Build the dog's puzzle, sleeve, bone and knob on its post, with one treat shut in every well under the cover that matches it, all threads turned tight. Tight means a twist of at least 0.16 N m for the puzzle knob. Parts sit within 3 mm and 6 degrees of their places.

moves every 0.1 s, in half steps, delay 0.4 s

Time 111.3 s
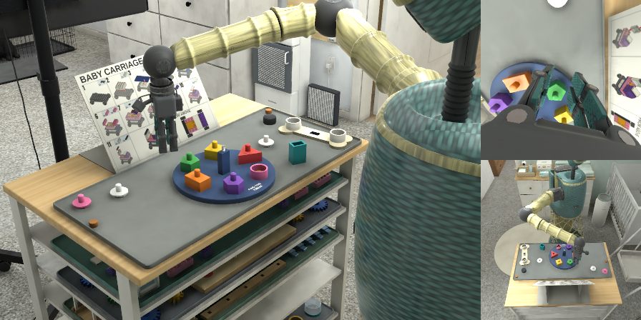C529 R440690627500600501472499596035e560618668

R411504441
R408504439
R411510439
R420526444
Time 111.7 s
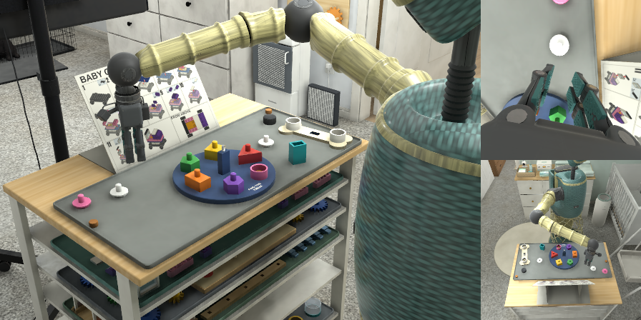C529 R420690613500600501472499596035e539617657

R432540454
R456546473
R482540490
R499526501
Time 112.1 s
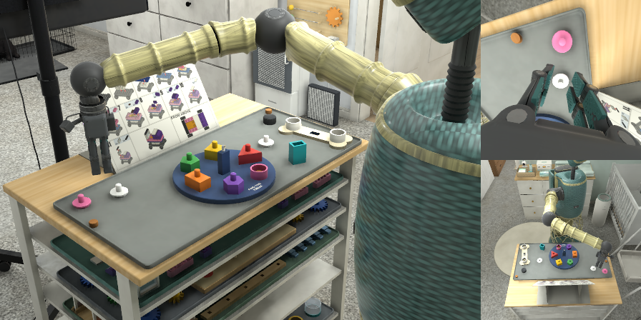C529 R400691600500600501472499596035e519619643

hold
hold
R501500501
hold
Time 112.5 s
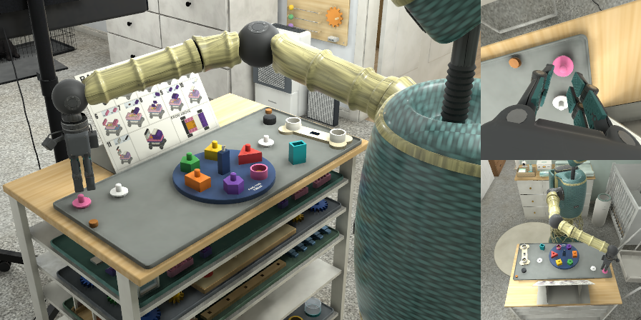C529 R392700594500600501472499596035e509625633

hold
hold
R503500503
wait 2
R503502503
